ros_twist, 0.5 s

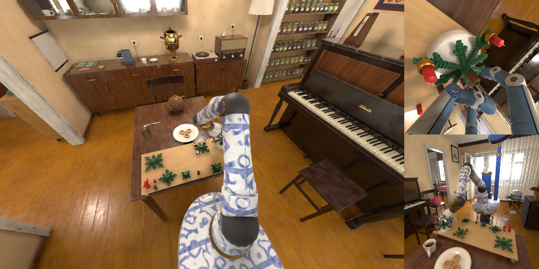R 551 -195 116, 2 -65 -76, 3 -76 65, 40, tips 0 28 102, 24 14 147, -25 14 146. Base. Head -18 47. Camera 16 126 778, 65 -21 -73, -31 -95 0

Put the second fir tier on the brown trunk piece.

twist: {linear: {x: -0.001, y: 0.022, z: 0.007}, angular: {x: 0.00, y: 0.00, z: 0.00}}
gripper: {position: 0.038}
thumb: {thumb_x: 0.000, thumb_y: 0.000, thumb_z: 0.000}
index: {index_x: 0.000, index_y: 0.000, index_z: 0.000}
middle: {middle_x: 0.000, middle_y: 0.000, middle_z: 0.000}
cmd_vel: {linear: {x: 0.000, y: 0.000}, angular: {z: 0.000}}
head: {pan: 0.00, tilt: 0.00}
